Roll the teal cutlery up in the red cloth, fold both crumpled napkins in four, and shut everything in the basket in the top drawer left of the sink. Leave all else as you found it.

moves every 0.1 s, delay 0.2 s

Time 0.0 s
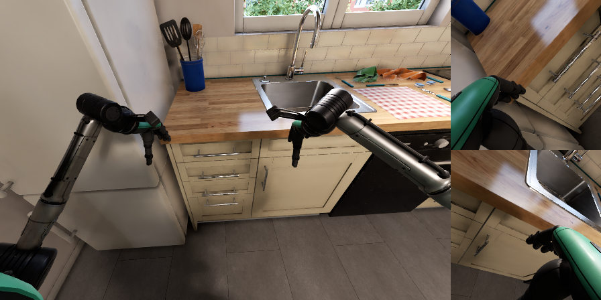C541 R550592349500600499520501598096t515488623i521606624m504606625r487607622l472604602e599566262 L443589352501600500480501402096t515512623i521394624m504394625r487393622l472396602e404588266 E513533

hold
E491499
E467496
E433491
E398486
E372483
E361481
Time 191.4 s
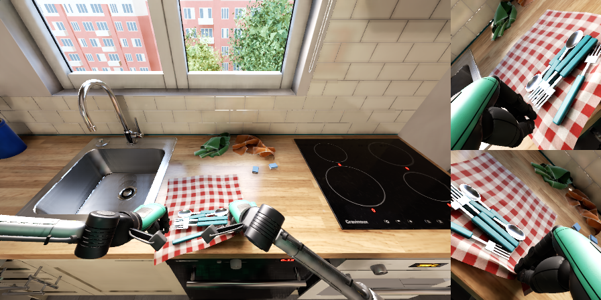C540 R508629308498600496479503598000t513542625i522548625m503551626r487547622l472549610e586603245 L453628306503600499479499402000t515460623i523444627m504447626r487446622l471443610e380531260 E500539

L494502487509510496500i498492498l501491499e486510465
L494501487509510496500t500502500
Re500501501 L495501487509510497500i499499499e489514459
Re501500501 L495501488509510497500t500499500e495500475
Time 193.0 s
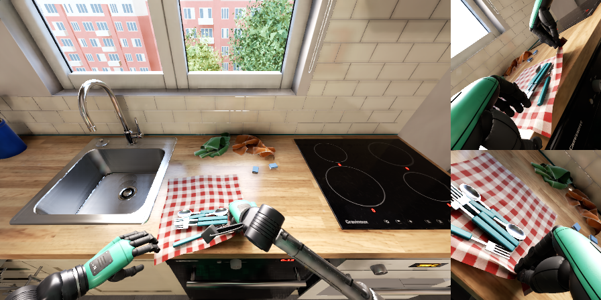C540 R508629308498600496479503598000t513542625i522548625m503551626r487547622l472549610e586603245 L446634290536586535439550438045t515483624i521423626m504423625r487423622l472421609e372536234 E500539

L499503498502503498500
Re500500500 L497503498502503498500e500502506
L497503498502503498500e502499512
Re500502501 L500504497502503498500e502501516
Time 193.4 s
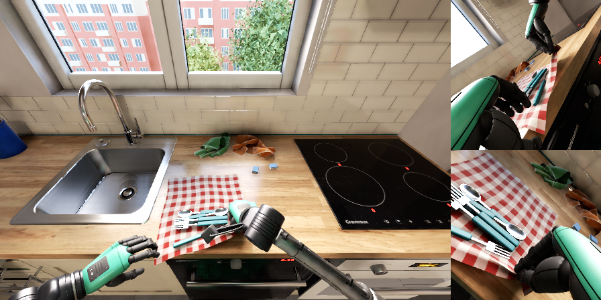C540 R508629309498600496479503598000t513542625i522548625m503551626r487547622l472549610e586603245 L446636289543583537438556445045t515483624i521423626m504423625r487423622l472421609e372541232 E500539

L503503499502503498500e502502513
L502501499501502498500e502501508
Le501501504
hold
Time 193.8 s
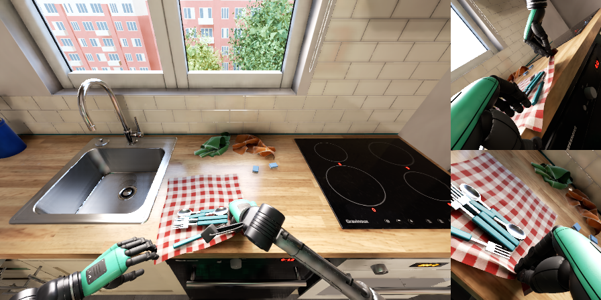C540 R508629308498600496479503598000t513542625i522548625m503551626r487547622l472549610e586603245 L446636288547580537438560450045t515483624i521423626m504423625r487423622l472421609e372541237 E500539

L500500500
hold
hold
hold
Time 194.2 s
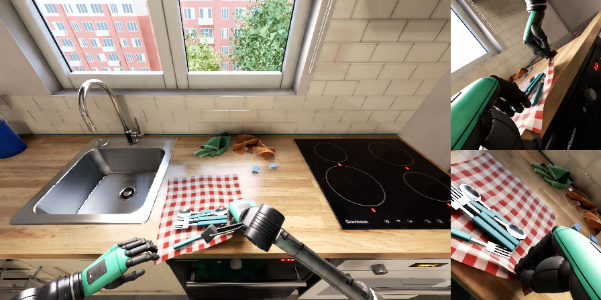C540 R508629308498600496479503598000t513542625i522548625m503551626r487547622l472549610e586603245 L446637288548580537438561450045t515483624i521423626m504423625r487423622l472421609e373541238 E500539

hold
hold
L500500499501499500500t500501500i500499500m500499500r500499500l500499500
L498500499501497500500t500505500i500495500m500495500r500495500l501495500e498505486
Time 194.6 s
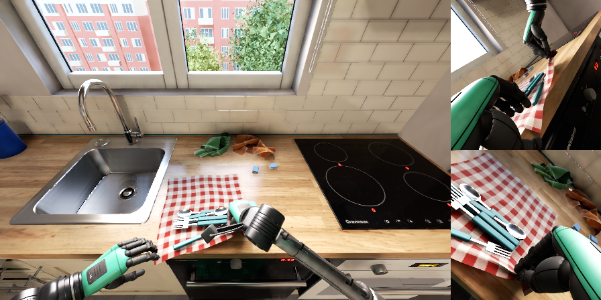C540 R508629308498600496479503598000t513542625i522548625m503551626r487547622l472549610e586603245 L446637288548580537438560450045t515483624i521423626m504423625r487423622l472421609e373541238 E500539

L494501499502495500500m500495500e497508478
L496502500503494499500e499513473
L503504500503494497500l500499500e502520472
L506505500503493496500e503520481
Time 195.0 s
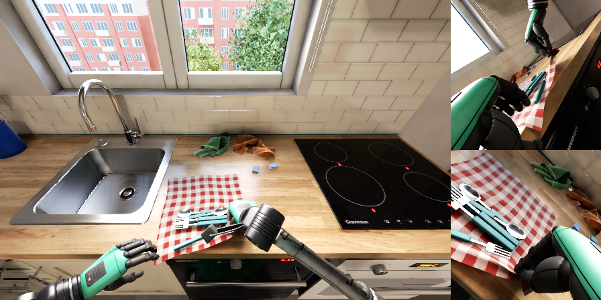C540 R508629308498600496479503598000t513542625i522548625m503551626r487547622l472549610e586603245 L445637288546579540440561449052t514487624i521420626m504420625r487419622l473416609e372543233 E500539

L504504500504492496500
L501504499504491496500
L501506498503491496500
L501506501503493498500
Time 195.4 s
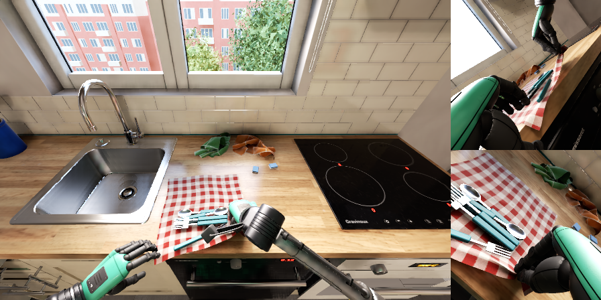C540 R508629309498600496479503598000t513542625i522548625m503551626r487547622l472549610e586603245 L446639288546575548448566447055t515488624i521419626m504418625r487418622l473415609e373551225 E500539

L503507503502495499500
L505507506
L507506508
L509503509500500500500
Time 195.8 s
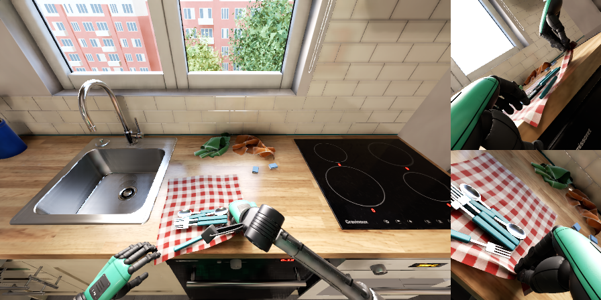C540 R508629309498600496479503598000t513542625i522548625m503551626r487547622l472549610e586603245 L447642289543571556456570444055t515488624i521419626m504418625r487418622l473415609e375558219 E500539

L510501509
L510500509
L508500508
L506499506
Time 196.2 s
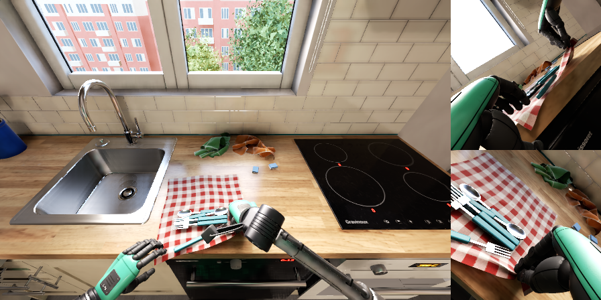C540 R508629308498600496479503598000t513542625i522548625m503551626r487547622l472549610e586603245 L450643292543571556457571444055t515488624i521419626m504418625r487418622l473415609e377563216 E500539

L504500503
hold
hold
L500499500t500498500i500501500m500501500r500501500
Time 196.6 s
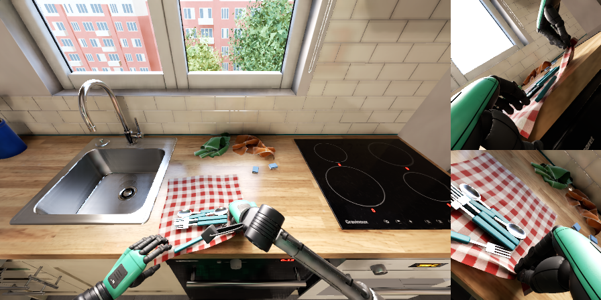C540 R508629309498600496479503598000t513542625i522548625m503551626r487547622l472549610e586603245 L453643295543571556457571444055t515488624i521419626m504418625r487418622l473415609e378566216 E500539

Lt500494500i500505500m500505500r500505500l500504500
L500499500
L500499500t500495500i500505500m500505500r500505500l500504500
Lt500496500i500506500m500505500r500506500l500504500
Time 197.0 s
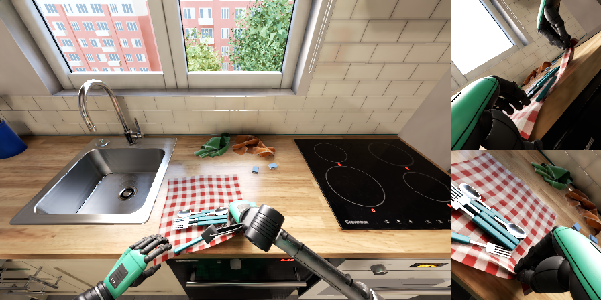C540 R508629309498600496479503598000t513542625i522548625m503551626r487547622l472549610e586603245 L453643295543571556457571444051t515486624i521420626m504420625r487419622l473416609e378566216 E500539

Lt500496500i500506500m500505500r500506500l500504500
Lt500496500i500506500m500505500r500506500l500504500
Lt500496500i500506500m500505500r500506500l500504500
Lt500496500i500506500m500505500r500506500l500504500
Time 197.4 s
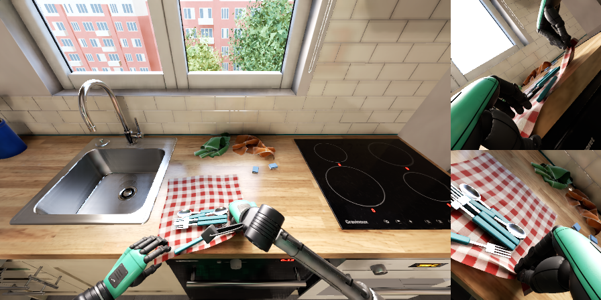C540 R508629309498600496479503598000t513542625i522548625m503551626r487547622l472549610e586603245 L453643295543571556457571444038t515481624i521428626m504427625r487427622l473422609e378566216 E500539

Lt500496500i500506500m500505500r500506500l500504500
Lt500496500i500507500m500505500r500506500l500505500
Lt500495500i500507499m500505500r500506500l500505500
Lt500495500i500509499m500505500r500506500l500505500
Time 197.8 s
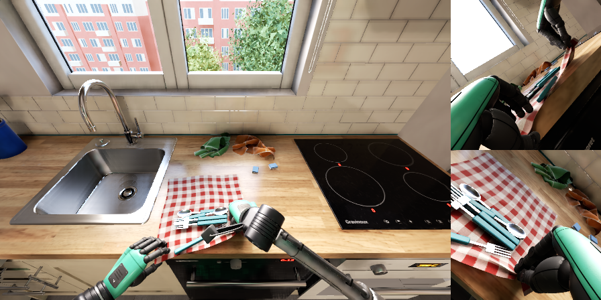C540 R508629309498600496479503598000t513542625i522548625m503551626r487547622l472549610e586603245 L453643295543571556457571444028t515476624i521434626m504433625r487434622l472427609e378566216 E500539

Lt500495500i500504499m500506500r500506500l500505500
Lt500495500m500506499r500506499l500505500
Lt500495500m500507499r500507499l500506500
Lt500495500m500502499r501507499l500506500
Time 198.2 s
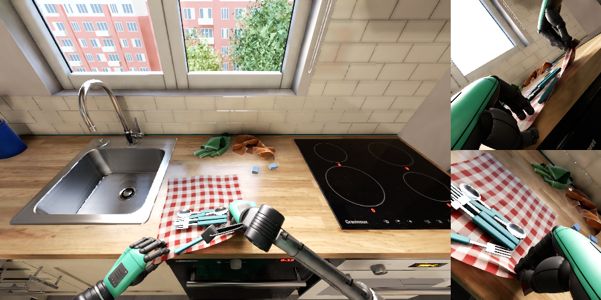C540 R508629309498600496479503598000t513542625i522548625m503551626r487547622l472549610e586603245 L453642295543570556457571445018t515470624i522437626m504437626r487441622l472434609e378566216 E500539

Lt500495500r501502499l500506500
Lt500495500l500506500
Lt500495500l500506500
Lt500498499i499502499m500502499l500503500
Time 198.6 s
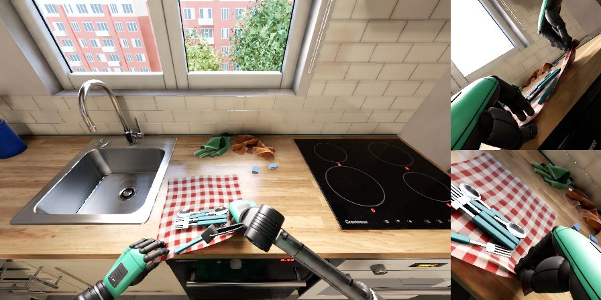C540 R508629309498600496479503598000t513542625i522548625m503551626r487547622l472549610e586603245 L453642295543570557457571445011t515464625i521439626m504438626r487443623l472441609e378565216 E500539

Lt500492497i499506498m500505498l501499500
hold
L499502500i500506499
L498501501m500505499
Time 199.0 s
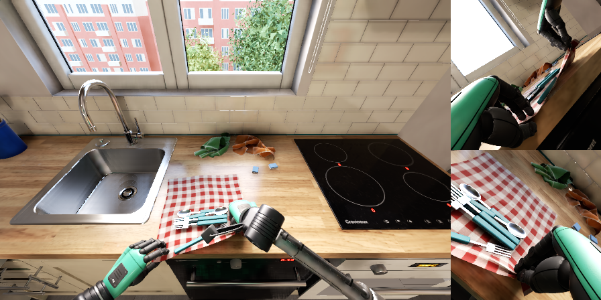C540 R508629309498600496479503598000t513542625i522548625m503551626r487547622l472549610e586603245 L453642295543570557457571445008t516461624i521439625m504437626r487442622l472446609e378565216 E500539

L498500501
L498499501
L498498501
L498497501r500501500
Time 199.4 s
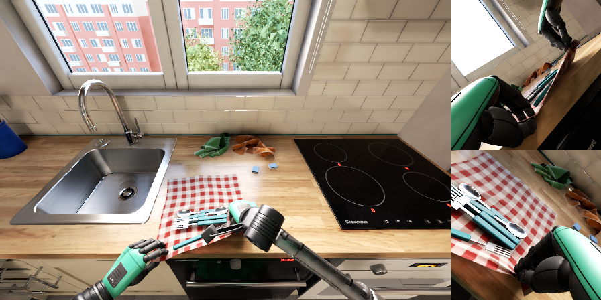C540 R508629309498600496479503598000t513542625i522548625m503551626r487547622l472549610e586603245 L452642295543571556457571444003t517458623i521441625m504440625r487444622l473444610e378565217 E500539

L499496501
L499496501
L499496500r500501500
L499496500
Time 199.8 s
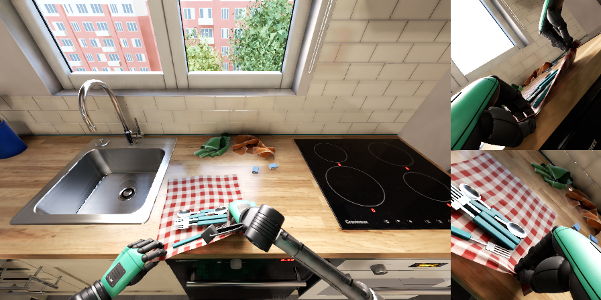C540 R508629309498600496479503598000t513542625i522548625m503551626r487547622l472549610e586603245 L452641295543571556457570444000t517458623i521443625m504442625r488445622l473444610e377563217 E500539

L499496500
L499497499r500501500
L500497499
L500498499t500497499i500503499
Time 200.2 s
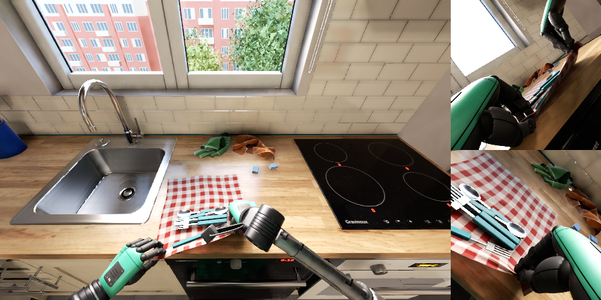C540 R508629309498600496479503598000t513542625i522548625m503551626r487547622l472549610e586603245 L452639294543571556457571444000t517457623i521443625m504443625r488446622l473444610e376562218 E500539

Lt500496499r500501500
Lt500495499i500504499m500501500
Lt500494498i499505498m500501499l500501500
Lt501493497i499506498m500502499r500501499
